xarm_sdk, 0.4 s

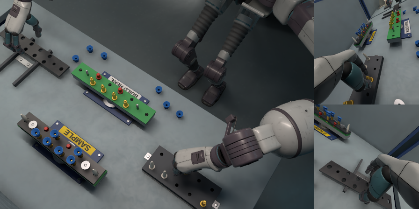R 790 -415 78, 0 0 -100, 100 5 0, 71, tips 22 12 154, 30 104 155, 6 104 155. L 804 346 69, 1 1 -100, -70 72 0, 10, tips 22 -37 154, 23 -80 155, 8 -54 93. Base. Camera 1088 429 1058, -36 -27 -89, -63 78 2
right.set_servo_cartesian([790.2, -415.4, 78.5, -179.8, 0.1, 92.7])
right.set_gripper_position(507)
right.move_thumb(21.6, 12.1, 153.5)
right.move_index(29.6, 103.6, 154.8)
right.move_middle(5.5, 103.6, 154.6)
left.set_servo_cartesian([803.8, 346.1, 69.2, 179.7, 0.8, -135.8])
left.set_gripper_position(70)
left.move_thumb(21.6, -36.9, 153.7)
left.move_index(23.1, -79.7, 155.1)
left.move_middle(8.5, -54.4, 93.3)
base.move(0.0, 0.0, 0.0)

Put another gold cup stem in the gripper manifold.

right.set_servo_cartesian([790.2, -415.5, 78.5, -179.8, 0.1, 92.7])
right.move_thumb(21.6, 11.7, 153.5)
right.move_index(29.6, 103.9, 154.8)
right.move_middle(5.5, 103.4, 154.6)
left.set_servo_cartesian([804.1, 346.3, 58.5, 179.8, 0.8, -136.3])
left.set_gripper_position(0)
left.move_thumb(21.6, -46.4, 153.7)
left.move_index(24.8, -69.5, 155.1)
left.move_middle(8.6, -54.4, 93.6)
base.move(0.1, 0.0, 0.0)
